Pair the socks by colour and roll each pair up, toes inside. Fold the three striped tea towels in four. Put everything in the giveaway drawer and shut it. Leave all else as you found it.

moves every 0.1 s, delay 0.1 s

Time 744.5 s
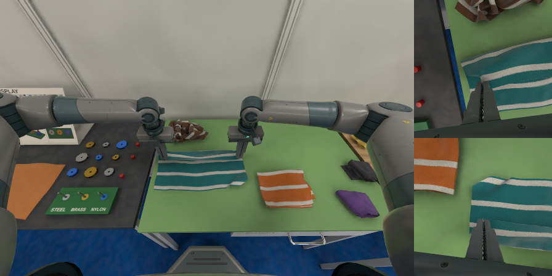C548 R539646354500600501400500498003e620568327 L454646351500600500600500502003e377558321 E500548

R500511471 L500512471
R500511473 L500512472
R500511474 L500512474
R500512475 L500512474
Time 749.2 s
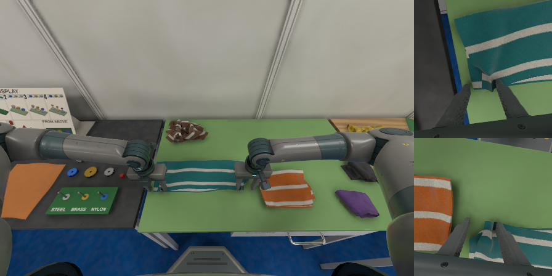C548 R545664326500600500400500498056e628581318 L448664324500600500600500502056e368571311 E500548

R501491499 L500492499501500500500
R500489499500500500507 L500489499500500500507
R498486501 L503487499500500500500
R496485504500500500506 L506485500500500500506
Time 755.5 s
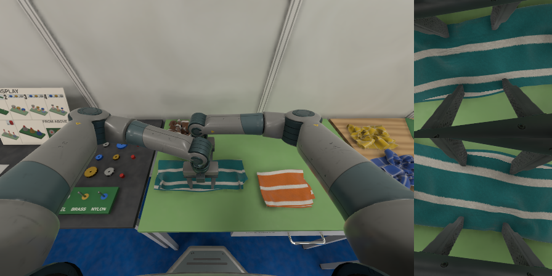C548 R494665359500600500400500498083e576583340 L497665328500600500600500502083e415580337 E500548

R501504499
L499503499
R501503499
R501503499500500500490 L499503499500500500492
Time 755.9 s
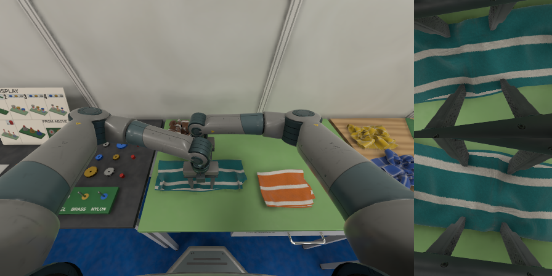C548 R494665359500600500400500498076e576583340 L497665328500600500600500502076e415579337 E500548

R501503499500500500490
R501503499500500500503
hold
R501503499500500500490 L500503499500500500492
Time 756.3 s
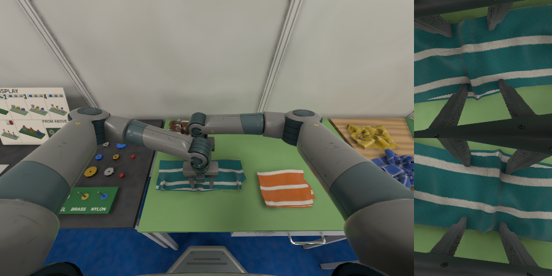C548 R494665359500600500400500498070e576583340 L497665328500600500600500502068e415579337 E500548

R501504499500500500490
R501504499500500500490
R501503499
R501503499500500500493 L500504499500500500492
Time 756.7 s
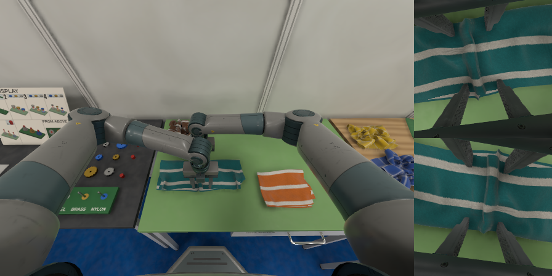C548 R494665359500600500400500498060e576583340 L497665328500600500600500502061e415579337 E500548

hold
R501504499 L500503499
hold
R501504499500500500491 L500503499500500500492
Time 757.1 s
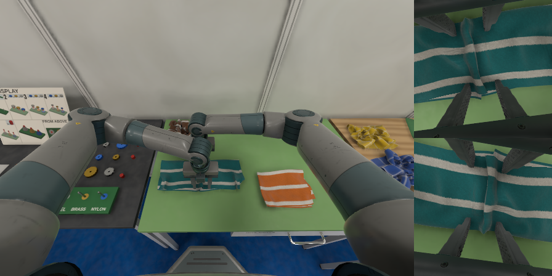C548 R495665359500600500400500498053e576583340 L497665328500600500600500502053e415579337 E500548

hold
R501503499 L499504499
hold
R501504499500500500493 L500503499500500500492
hold
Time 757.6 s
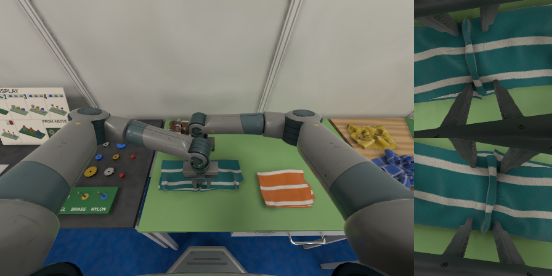C548 R495665359500600500400500498038e576583340 L497665328500600500600500502039e415579337 E500548

hold
R501503499 L500504499
R500503499500500500490 L500504499500500500491
R500504499500500500490
R500504499500500500503 L499503499
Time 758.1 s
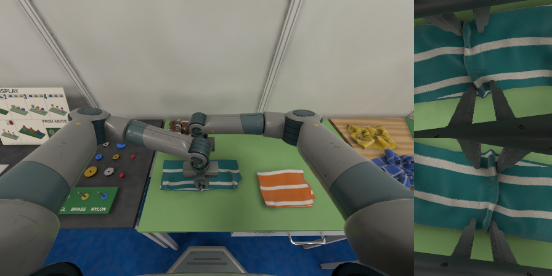C548 R495665359500600500400500498029e576583340 L497665328500600500600500502030e415580337 E500548

hold
R501503499500500500494 L499503499500500500492
hold
L500504498
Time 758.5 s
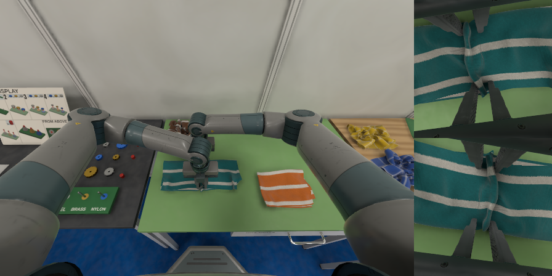C548 R495665359500600500400500498023e576583340 L497665328500600500600500502023e414579336 E500548

R501504499
R501504499501500500491 L500504498499500500492
R501504499501500500490 L500503498
hold
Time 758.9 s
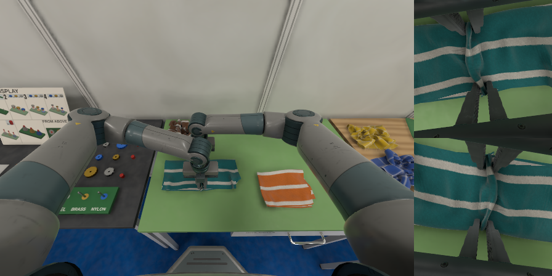C548 R495665359500600500400500498014e576583340 L497665328500600500600500502016e414580337 E500548

hold
R501503499500500500494 L500504499500500500492
hold
hold
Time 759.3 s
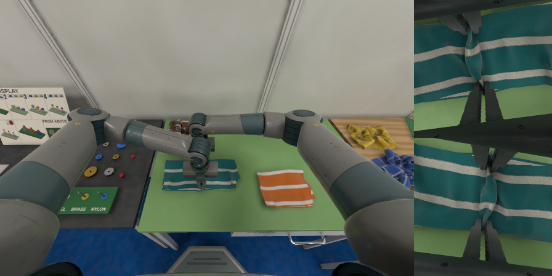C548 R495665359500600500400500498008e576583340 L497665328500600500600500502008e414580337 E500548

hold
R500504499
hold
L500503499
hold
L500504499
hold
R501503499
hold
L500503499
R501504499
hold
L500504499
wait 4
L500503499
hold
L500504499
hold
R501503499
hold
L500503499
R500504499
hold
L500504499
hold
R501503499
hold
R501504499
L500503499
hold
hold
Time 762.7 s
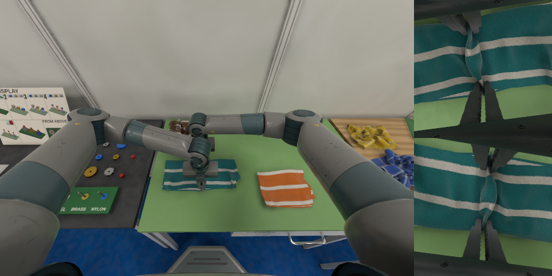C548 R495665359500600500400500498008e576583340 L497665328500600500600500502008e414580336 E500548

L500504499
hold
R501503499
hold
hold
R500504499 L500503499
hold
hold
L500504499
hold
R501503499
hold
hold
R501504499
L500503499
hold
hold
L500504499
hold
hold
hold
hold
L500503499
hold
hold
R501503499
hold
L500502499
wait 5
R500499499 L500499499
hold
R500500500500500500495 L500500500500500500495
hold
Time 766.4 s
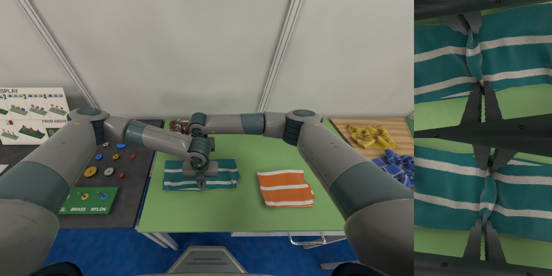C548 R495665358500600500400500498006e576583339 L497664328500600500600500502004e414580336 E500548

R500499499 L500499499
hold
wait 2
R501499499500500500510 L501500499500500500510
R501499499500500500503 L501500499500500500503
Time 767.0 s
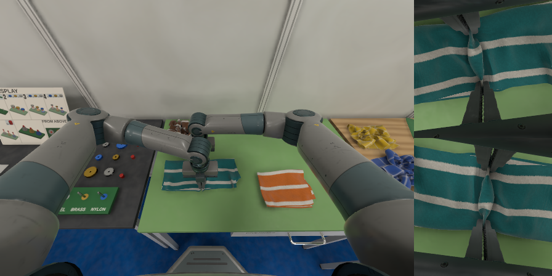C548 R495665358500600500400500498004e576583339 L496664328500600500600500502004e414579336 E500548

L501500499500500500497
R500499499500500500494
R500500499500500500497
hold
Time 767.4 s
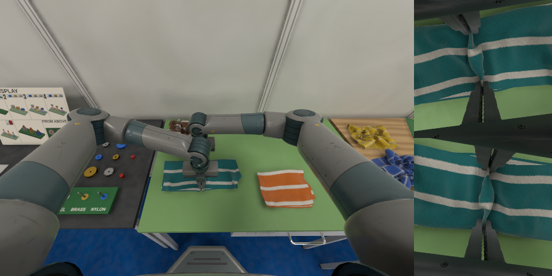C548 R495664358500600500400500498005e576583339 L497664328500600500600500502004e414580336 E500548

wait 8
R500498499 L500498498
R500496499 L500496498
R500492499 L500492498
R501488500 L500488499500501500500
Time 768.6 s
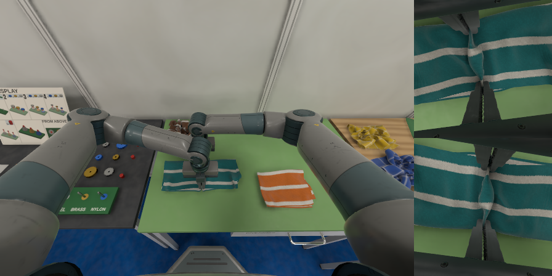C548 R495664358500600500400500498004e576583339 L497664327500600500600500502004e414579336 E500548

R501484500 L500485499
R501482500 L500482499
R500479499 L500480499
R500476498 L500477499
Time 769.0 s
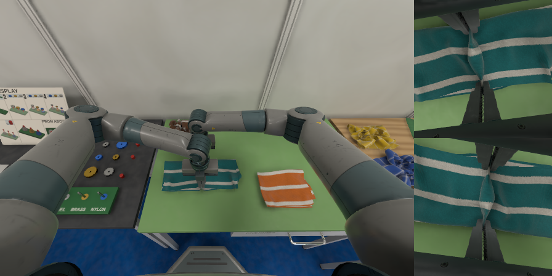C548 R495660359500600500400500498004e577580340 L497660327500600500600500501004e414577336 E500548

R501472498 L501473499
R502468499 L501468498
R502465499 L502465498
R502463498 L501463498e502473505
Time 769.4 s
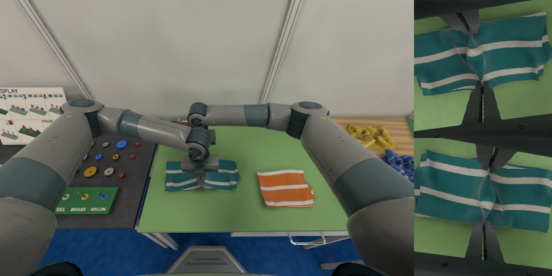C548 R495651358500600500400500498004e578574341 L497651327500600500600500501004e414571338 E500548

R503461498 L502462498500500501500e502474505
R503461498 L502461498e502472505
R504461498 L503462498
R505463498 L503462497
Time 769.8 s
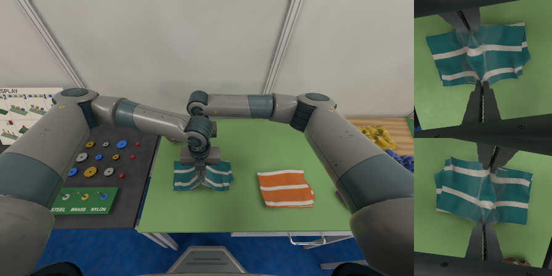C548 R496639358500600500400500498004e579568342 L497639327500600500600500501004e414562339 E500548

R509463497 L507463496
R514463495 L512463494
R521462492 L520462492
R528461490 L527462490
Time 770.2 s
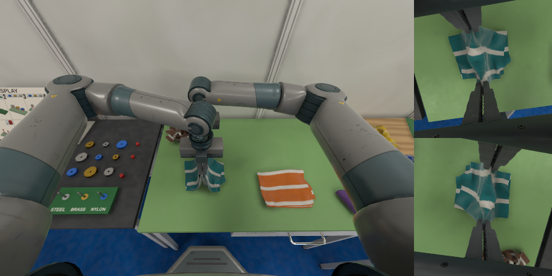C548 R499627357500600500400500498004e584561342 L500627326500600500600500501004e418554341 E500548

R535462488 L535463487
R540465486 L539466486
R542472485 L541472485
R542479485 L541478485
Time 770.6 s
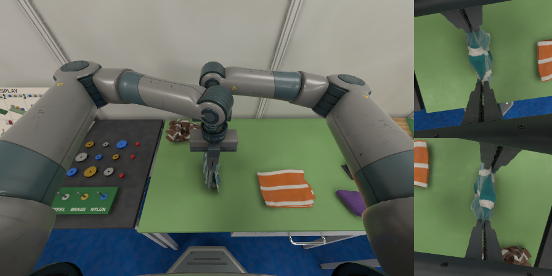C548 R509615354499600501400499498004e595554340 L510616323499600500600501501004e431547343 E500548

R540486486 L540486485
R539492486 L538492485
R538496486 L537496486
R538497486 L537497486
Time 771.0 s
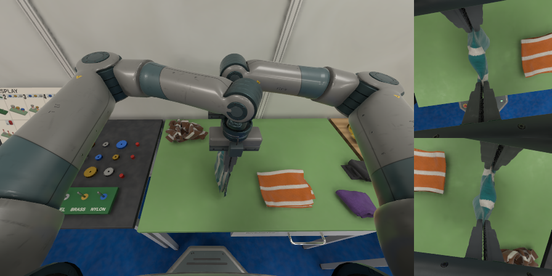C548 R522611350500600500400500498004e607553335 L523611318499600500600501501004e445544344 E500548

R538497485e537497481 L538497486
R539497485 L539498485
R540498485 L540498484
R540498485 L540498484
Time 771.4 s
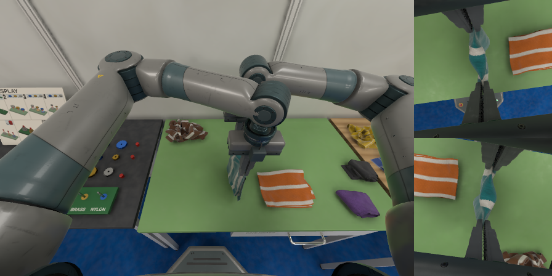C548 R535611346500600500400500498004e619552329 L535611314499600500600501501004e458544343 E500548

R540498484 L541498484
R541498484 L541498484
R542499484 L542499484
R540499484 L540499485
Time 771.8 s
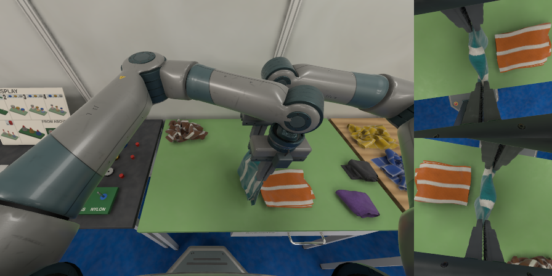C548 R548610341499600500400499498004e631552320 L548610310499600500600501501004e472544340 E500548

R529499488 L529499488
hold
hold
hold
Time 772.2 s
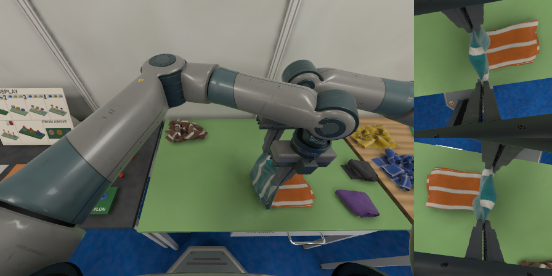C548 R557610338499600500400499498004e637553315 L557610307499600500600501501004e478544338 E500548

L499499499500500499500
hold
hold
hold
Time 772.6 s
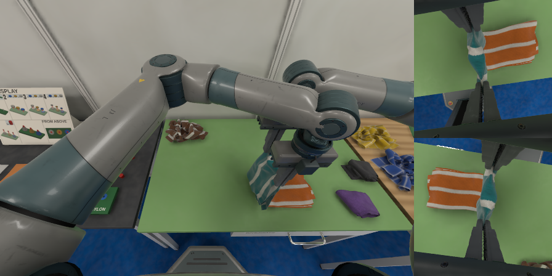C548 R557610338500600500400500498004e638553314 L558610307500600500600500501004e479544338 E500548

R499499499
hold
hold
hold
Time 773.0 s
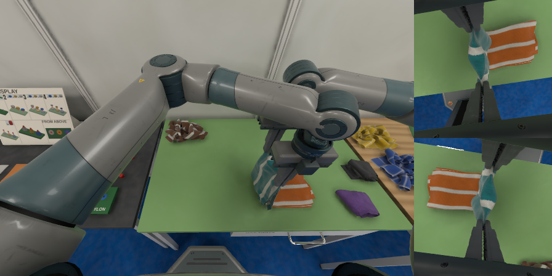C548 R557610338500600500400500498004e637553315 L558610307500600500600500501004e479544338 E500548

hold
hold
hold
hold
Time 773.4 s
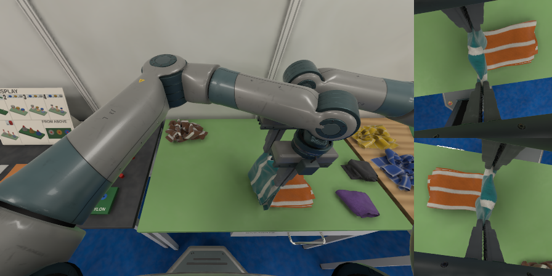C548 R557610338500600500400500498004e637553314 L558610307500600500600500501004e479544338 E500548

hold
hold
hold
hold
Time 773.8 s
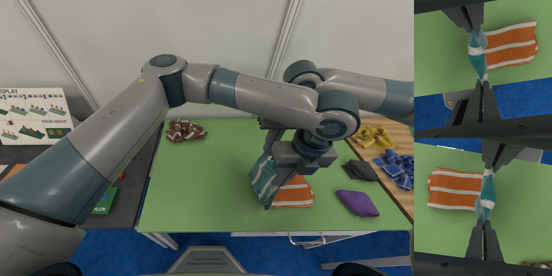C548 R557610338500600500400500498004e637553314 L558610307500600500600500501004e479544338 E500548

hold
hold
hold
hold
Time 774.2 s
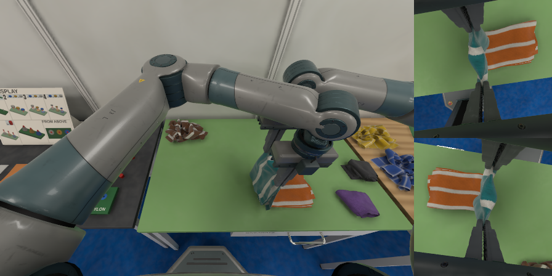C548 R557610338500600500400500498004e637553314 L558610307500600500600500501004e479544338 E500548

hold
R500504498 L500504498
R501509497 L501509498
R501513496 L501513497
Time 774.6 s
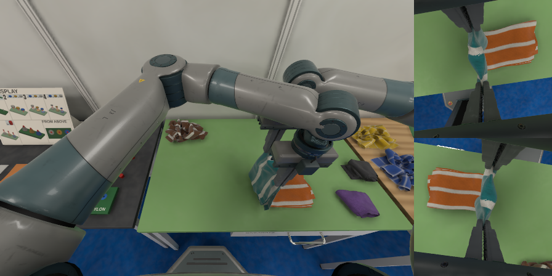C548 R557611338500600500400500498004e638553314 L558611307500600500600500501004e479544338 E500548

R500514496 L500514498501499499500
R496514497 L496515498
R492514498 L492514498
R485514499e489505510 L485514498500500500500e490507505
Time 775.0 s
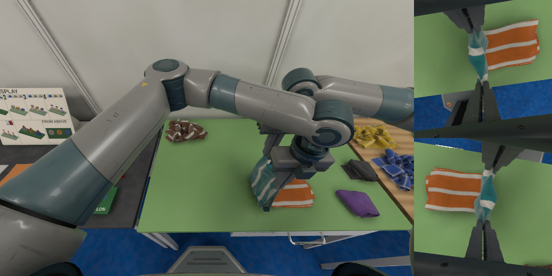C548 R558615338500600500400500498004e638555314 L558615306500600500600500502004e479547338 E500548

R480514499e485506513 L480514499e485506505
R475514499 L475515499
R473516498 L473516499
R472519498501500498500 L472519498500500498500
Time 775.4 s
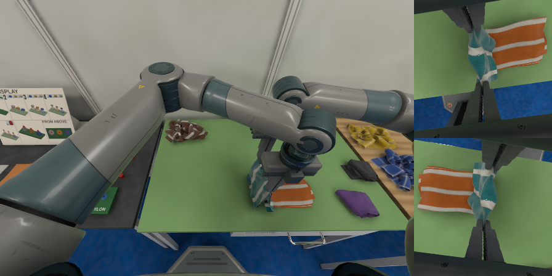C548 R553620338500600500400500498004e634558317 L553620306500600501600500502004e475549339 E500548

R472522499501500496500 L472522498500500496500
R472525498500500495500 L472525498500500495500
R470528499500500494500 L470528498500500494500
R469530498500500494500 L469530498499500494500
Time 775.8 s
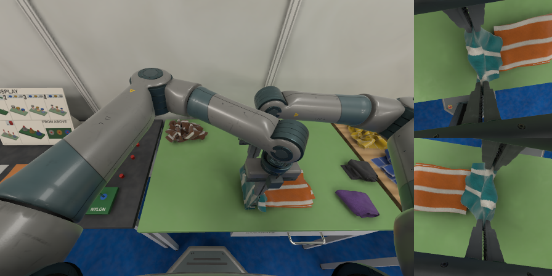C548 R543628337504600500400504498004e622563326 L543628306504600501600496502004e463556342 E500548

R468532498501500493500 L469532498499500494500
R468532498501500494500 L469531498500500494500
R469530499501500493500 L469530498500500493500
R470528498500500492500 L470527498500500491500
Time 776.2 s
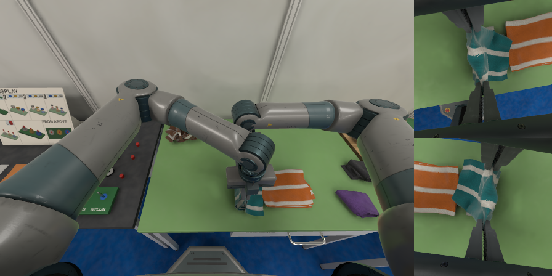C548 R533639337511599500401511498004e608570333 L534639306511599500599489502004e450564343 E500548

R471525499501500490500e447511519 L471526499500500489500
R471523498501500488500e442503520 L471523499500500488500
R472522499501500487500e439494520 L472522498500500487500
R473520499501500487500e438497516 L473521498500500487500
